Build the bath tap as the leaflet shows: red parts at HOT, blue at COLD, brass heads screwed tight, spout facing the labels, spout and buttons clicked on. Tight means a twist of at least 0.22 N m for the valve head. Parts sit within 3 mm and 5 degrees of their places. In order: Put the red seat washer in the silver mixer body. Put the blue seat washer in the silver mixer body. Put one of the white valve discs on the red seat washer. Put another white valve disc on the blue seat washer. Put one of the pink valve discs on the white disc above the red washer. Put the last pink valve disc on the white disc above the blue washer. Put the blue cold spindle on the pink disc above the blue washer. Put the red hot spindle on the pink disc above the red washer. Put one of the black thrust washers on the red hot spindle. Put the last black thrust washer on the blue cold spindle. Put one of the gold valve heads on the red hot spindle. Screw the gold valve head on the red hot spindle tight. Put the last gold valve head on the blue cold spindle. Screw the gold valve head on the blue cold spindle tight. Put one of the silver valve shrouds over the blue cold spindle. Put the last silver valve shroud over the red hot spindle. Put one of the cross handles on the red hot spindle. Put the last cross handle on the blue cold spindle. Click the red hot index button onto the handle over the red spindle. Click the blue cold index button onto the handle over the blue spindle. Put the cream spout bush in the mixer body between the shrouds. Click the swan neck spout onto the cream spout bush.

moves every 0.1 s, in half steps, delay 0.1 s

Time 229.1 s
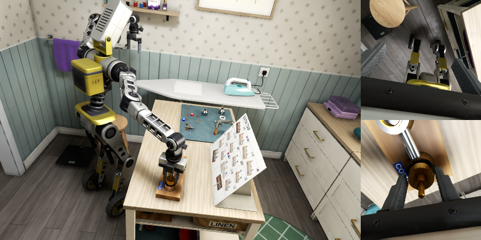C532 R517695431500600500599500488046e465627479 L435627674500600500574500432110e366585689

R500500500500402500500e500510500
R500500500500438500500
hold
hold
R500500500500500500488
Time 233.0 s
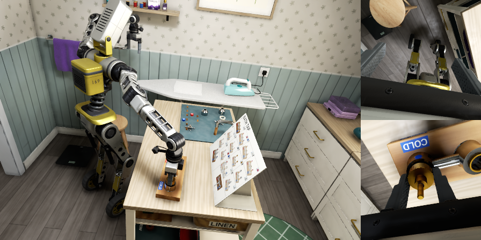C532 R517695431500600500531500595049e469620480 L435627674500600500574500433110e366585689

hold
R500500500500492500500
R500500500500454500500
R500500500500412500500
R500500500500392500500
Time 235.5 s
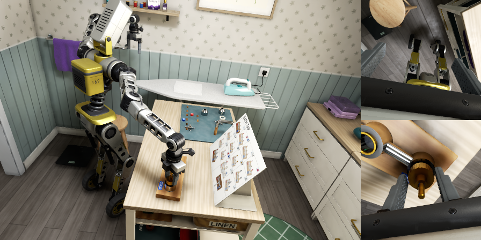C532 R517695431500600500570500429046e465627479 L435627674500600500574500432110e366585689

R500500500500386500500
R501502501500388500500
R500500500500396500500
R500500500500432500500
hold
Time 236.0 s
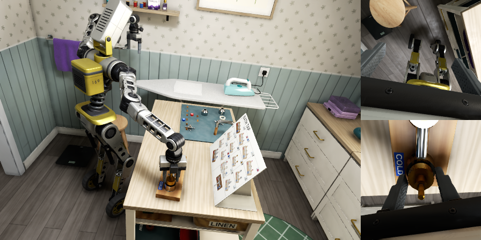C532 R517695431500600500597500523046e464628479 L435627674500600500574500432110e366585689

hold
R500500500500500500479
hold
hold
hold
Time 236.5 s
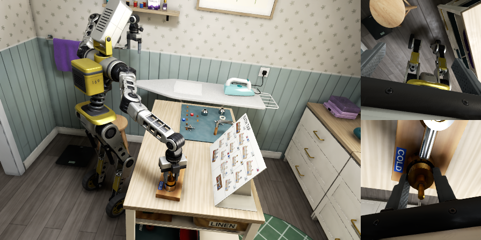C532 R517695431501600500594499534039e464628479 L435627674500600500574500432110e366585689

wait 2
R500500500500544500500
R500500500500588500500e501502499
R500500500500606500500
R500500500501608501500
R500500500501608501500
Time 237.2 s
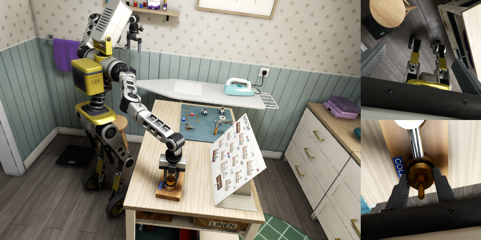C532 R517695431501600500599499484039e464628479 L435627674500600500574500432110e366585689

R500500500500606500500
R500500500500606500500
R500500500501608501500e503498500
R500500500501608501500
R500500500501608501500
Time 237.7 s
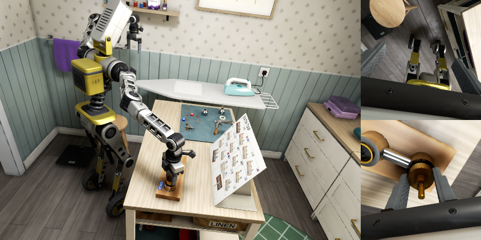C532 R517695431500600500532500405039e465626479 L435627674500600500574500433110e366585689

R500500500500608500500
R500500500500606500500e500498500
R500500500500606500500
R500500500500608500500
R500500500500608500500
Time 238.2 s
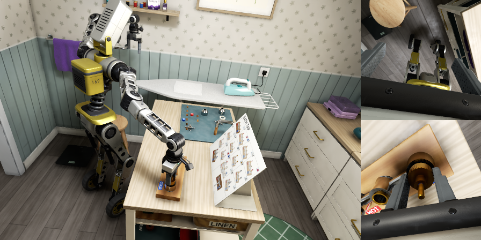C532 R517695431500600500438500421039e466625479 L435627674500600500574500432110e366585689

R500500500500608500500
R500500500500606500500
R500500500500606500500e496502501
R500500500500608500500
R500500500501608499500
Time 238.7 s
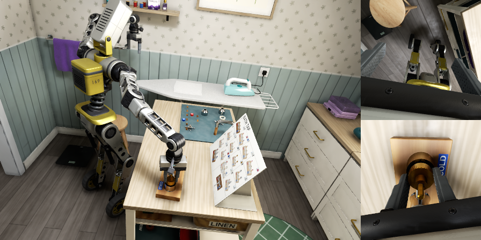C532 R517695431500600500400500508039e466624479 L435627674500600500574500432110e366585689

R500500500500606500500
R501500501500606500500
R501500501500608500500
R501500501500606500500
R500500500500598500500
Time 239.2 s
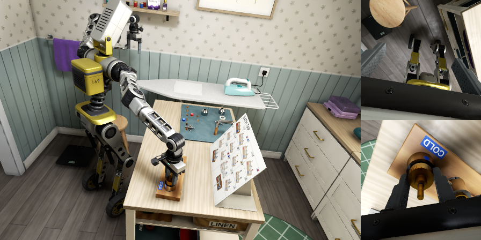C532 R517695431500600500452500588039e467622480 L435627674500600500574500432110e366585689

R500500500500588500500
R500500500500574500500
R500500500500560500500
R499500501500536500500
R499500501500514500500
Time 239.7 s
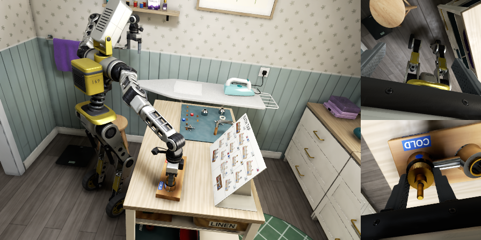C532 R517696431500600500516500599039e468620480 L435627674500600500574500433110e366585689

hold
hold
R500500500501510501500
R500500500501518501500
R500498500500514500500
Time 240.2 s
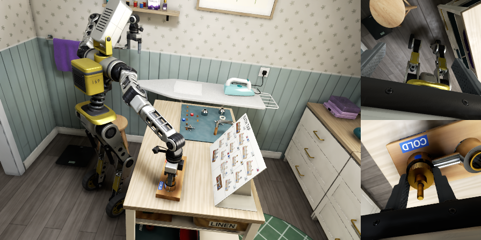C532 R517696431500600500521500598039e469620480 L435627674500600500574500433110e366585689

hold
hold
R499500501500502500500
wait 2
R500500500500512500500
R500500500500520500500
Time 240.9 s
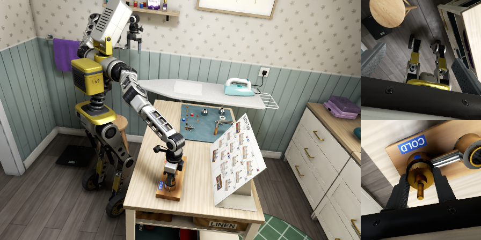C532 R517696431500600500527500596039e469620480 L435627674500600500574500432110e366585689

hold
R500500500500508500500
hold
hold
R500500500500502500510
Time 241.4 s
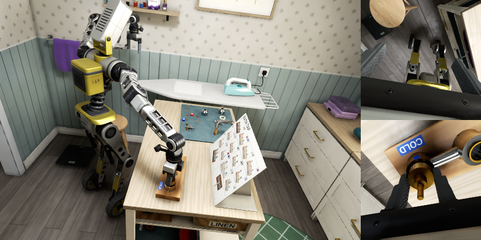C532 R517696431500600500534500594039e469620480 L435627674500600500574500432110e366585689

R500500500500502500507
hold
hold
hold
hold
R500476500e493492498
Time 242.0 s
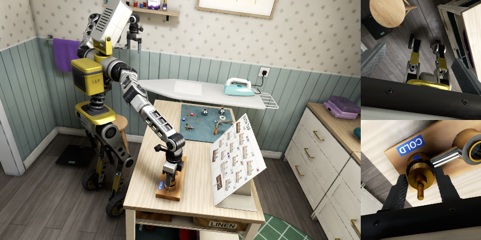C532 R517696431500600500535500594046e469620480 L435627674500600500574500432110e366585689

R500454500
R499442501
R501442504
R511448517500492500500
R521456538501482501500
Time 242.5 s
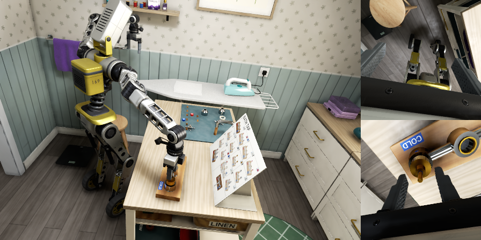C532 R517684431500600500535500594046e467614481 L435627674500600500574500432110e366585689

R532472558501472501500
R540488572501464501500
R543498578501462501500e503482506
R543502581501462501514e507490504
R543504581501460501500e511492506
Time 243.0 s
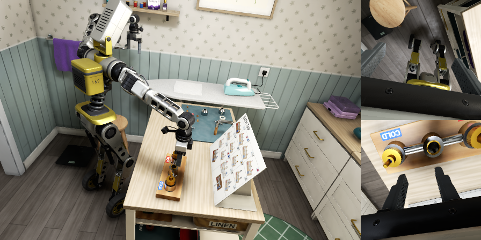C532 R526678447499600500510500600046e467606483 L435627674500600500574500433110e366585689

R541506579500460503500e518494508
R540508581500462503500
R538508582500462503500
R537508580500462500500
R537508580500462500500
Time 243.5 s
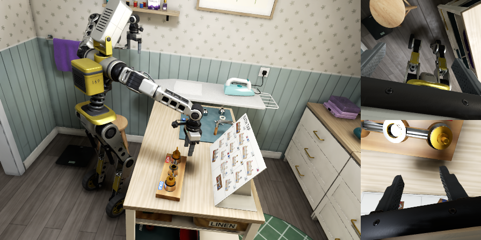C532 R538680471496600499470500595060e473603485 L435627674500600500574500432110e366585689

R535508582500462503500e531510510
R535506582500462503500e531514510
R534506580499462501500e532514511
R531508580499462501500
R531508583499460501500
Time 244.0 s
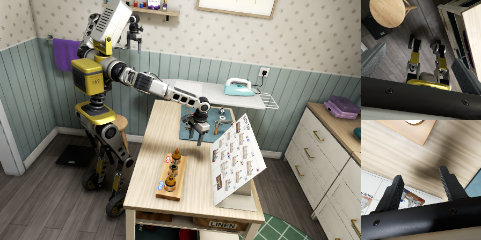C532 R547682492496600496439500579060e482606488 L435627674500600500574500432110e366585689

R531508583499460501500
R530508584499462501500
R528508583499462501500
R528508583499462501500
R528508583500462500500
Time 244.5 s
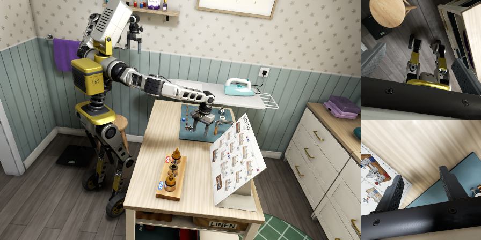C532 R555684515496600493415500552060e493613494 L435627674500600500574500432110e366585689

R527508584500462500500
R524506584499462501500
R524506584499462501500
R524508584497462500500
R523508586497462500500
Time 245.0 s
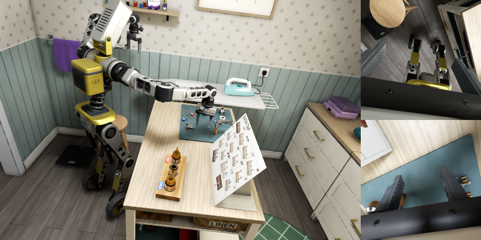C532 R562685537498600491402500519060e504625504 L435627674500600500574500432110e366585689

R521508587497462500500
R521508587499462499500
R521508587499460499500e533536562
R520506586499462499500e532528566
R518506587497462500500e527526570
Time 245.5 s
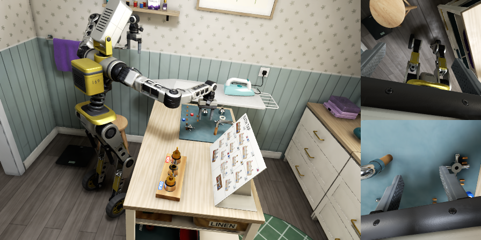C532 R568687560502599489402500483060e514637520 L435627674500600500574500432110e366585689

R517508588497462500500e524522573
R515508590499462499500
R515508590499462499500
R514508588499460499500
R513510590499460496500
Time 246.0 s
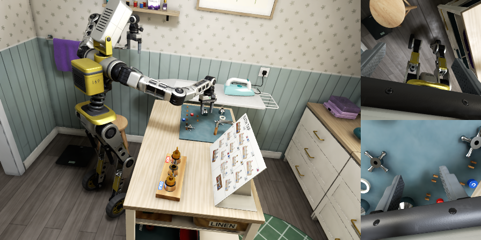C532 R572689584506599488414499449060e519642541 L435627674500600500574500433110e366585689

R513512590499462496500
R511514588499464499500
R510518584499466499500
R506520565500472497500
R506520544500480497500
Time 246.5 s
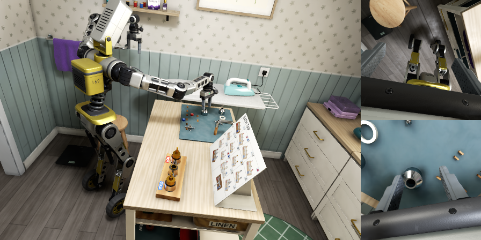C532 R575693605511599490434500425060e520642558 L435627674500600500574500432110e366585689

R503516524500490500500
R501514513500496500500
R500510506
hold
R500502500
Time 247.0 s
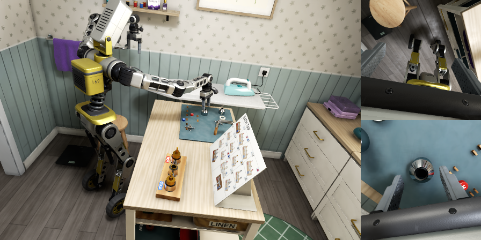C532 R575697612513599491441500419060e519643565 L435627674500600500574500432110e366585689

R500502500
hold
hold
R500508500500504500500
R501518499500510500500
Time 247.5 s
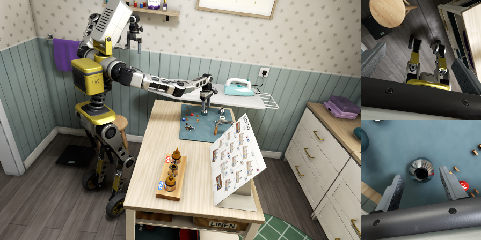C532 R575698612513599491440500420060e519643565 L435627674500600500574500432110e366585689

R503534500500512500500
R501544501500510500500
R500540500500506500500
R500530500
R500518500
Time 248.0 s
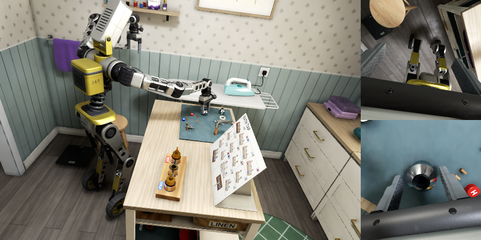C532 R576707612512599490434500424060e517646568 L435627674500600500574500432110e366585689

R500512500
hold
hold
hold
R500500500500500500481
hold
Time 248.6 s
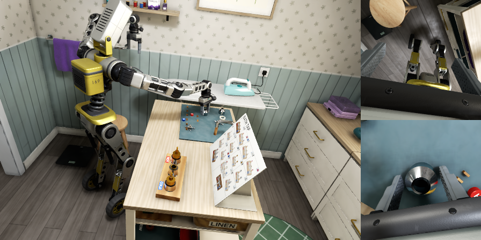C532 R576709612512599490435500424060e517647568 L435627674500600500574500433110e366585689

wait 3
R499500501500500500493
hold
R500500500
hold
R500486494
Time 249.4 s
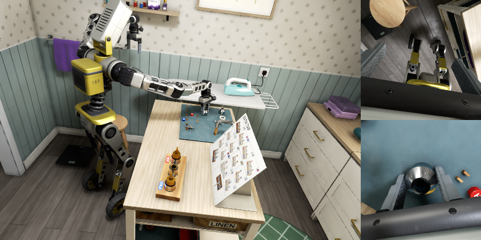C532 R576709612512599490435500424047e517647568 L435627674500600500574500432110e366585689

R499464487
R497448465
R492448430
R489458403
R487468392
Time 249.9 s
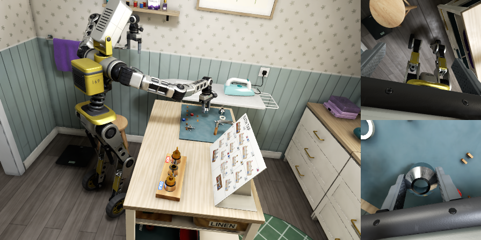C532 R575698602513599490435500424047e519645557 L435627674500600500574500432110e366585689

R482476390
R481480389
R481482389
R478484389
R477486390
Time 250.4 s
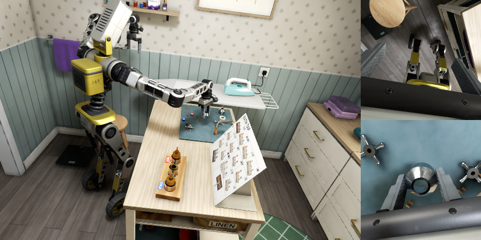C532 R569692570512599490435500424047e514638521 L435627674500600500574500433110e366585689

R477484390
R475484392
R472484392
R470484391
R470484391
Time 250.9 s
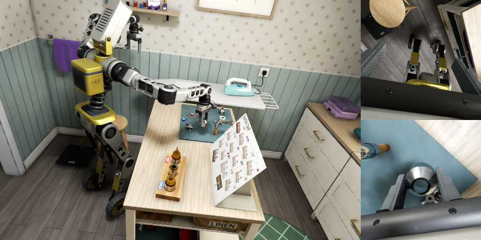C532 R562688540512599490435500424047e501622500 L435627674500600500574500433110e366585689

R468484393
R467484394e438448460
R464484394
R462484395
R462484395
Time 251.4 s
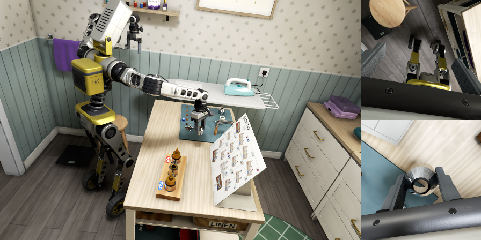C532 R553684512512599490435500424047e484607490 L435627674500600500574500432110e366585689

R461484397
R458484397e436480478
R458484397e437488480
R455484397e443494483
R454484398e445496485
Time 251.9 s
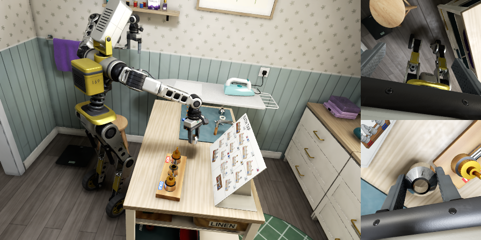C532 R542680484512599490435500424047e467602484 L435627674500600500574500432110e366585689

R452484399e447500487
R451484401e451504488
R449484402
R447484402
R447486402
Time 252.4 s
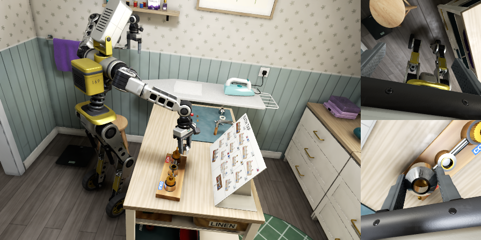C532 R530676460512599490435500424047e457602482 L435627674500600500574500432110e366585689

R445488403
R449494411
R456500424e485526492
R467506444
R477510464
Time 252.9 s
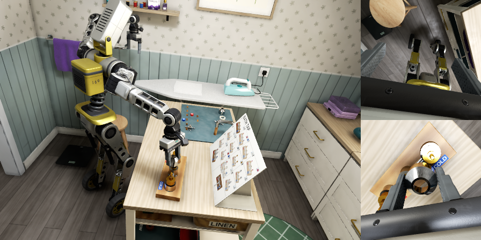C532 R516674436512599490435500424047e449608479 L435627674500600500574500433110e366585689

R488512481
R496510493
R500506497
R500504500
R500502500
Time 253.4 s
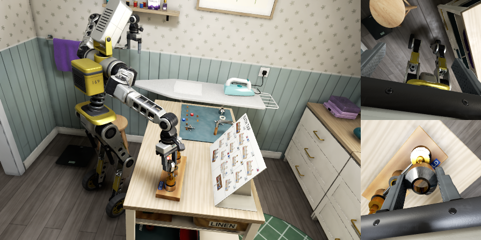C532 R515677433512599490435500424047e449610479 L435627674500600500574500432110e366585689

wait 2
R500500500
hold
R506504495
R518510484
R522524482
R513538491
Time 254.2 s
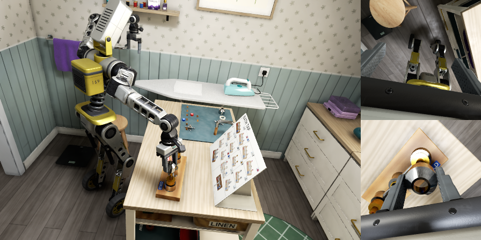C532 R517678431512599490435500424047e454613479 L435627674500600500574500432110e366585689

R503544497
R500542500
R500536500
R500526500
R500516500
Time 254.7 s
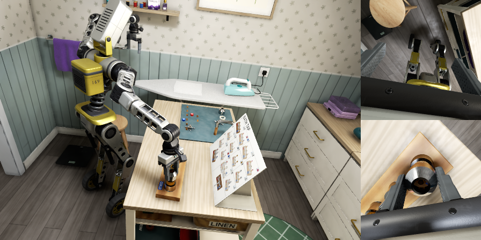C532 R518689431512599490435500424047e455617478 L435627674500600500574500432110e366585689

R500512500
R500514500
R500520500
R500522500
R500516500
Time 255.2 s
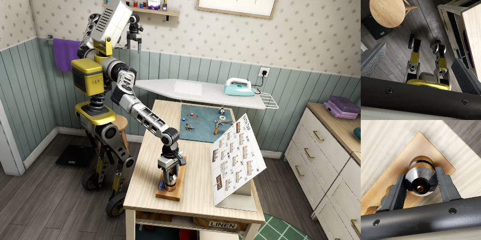C532 R518693431512599490435500424047e456619478 L435627674500600500574500433110e366585689

R500510500
R500506500
R500504500500500500510
R500500500500500500507
hold
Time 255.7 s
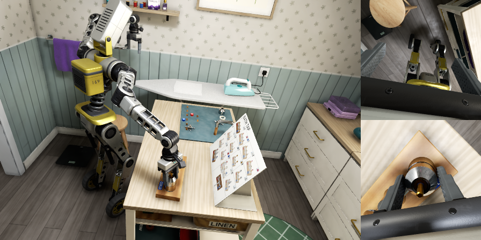C532 R518696430512599490435500424058e456621478 L435627674500600500574500432110e366585689

hold
hold
hold
R500480500
R500460500
R500448500
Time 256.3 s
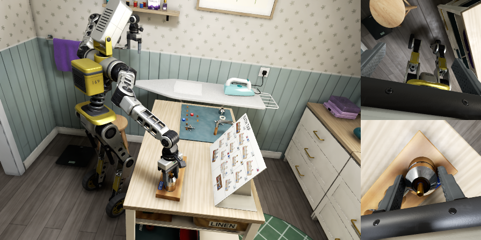C532 R518693431512599490435500424054e456618478 L435627674500600500574500432110e366585689

R500448500
R501446504e491476503
R508446512500498500500e493476504
R529454536497494497500e494472505
R547464562497492494500
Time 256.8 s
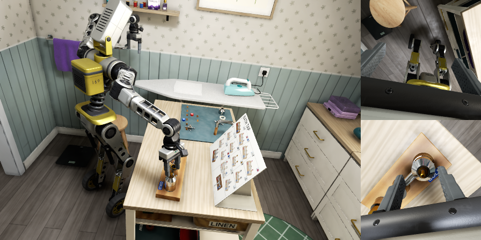C532 R518680432512599490435500424054e454612479 L435627674500600500574500432110e366585689

R557472578497490494500
R560478581496490496505
R561484583496490496500
R561488583497488494500e524490505
R562492584497488494500
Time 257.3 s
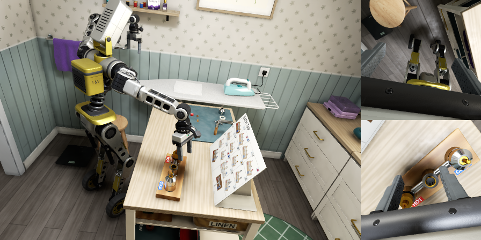C532 R533673451517598487442499419059e457604481 L435627674500600500574500433110e366585689

R562494581497490494500
R561498580497490494500
R556504574497490494500
R539516556499492496500
R524522535
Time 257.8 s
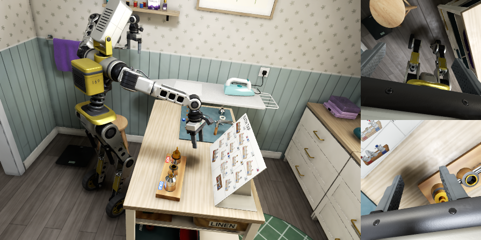C532 R550672474524596486451500413059e467602484 L435627674500600500574500433110e366585689

R511514515
hold
R500500500
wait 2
B500500501
B500500503
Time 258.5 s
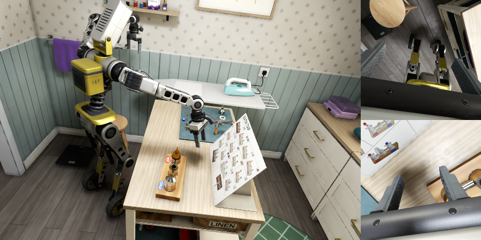C532 R552675477524596487451500413059e469603484 L435627674500600500574500432110e366585689

B500500504
B500500506
B500500507
B500500509
B500500510
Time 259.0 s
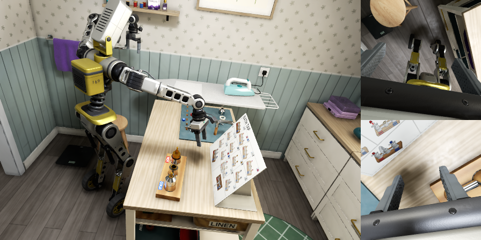C532 R554675480525596487453500412059e471603486 L433627674500600500575500434110e363585688

B500500512
B500500513
B500500515
B500500515
B500500516
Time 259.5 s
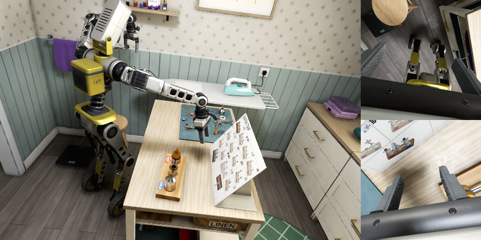C532 R559675488525596488458500409059e476603490 L429627676500600500578500438110e358585686

B500500517
B500500518
B500500517
B500500517
B500500518
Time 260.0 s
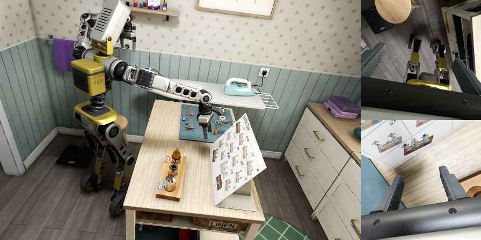C532 R564675497526596490463500407059e480603494 L423627678500600500582500442110e353585684

B500500518
B500500517
B500500517
B500500516
B500500516
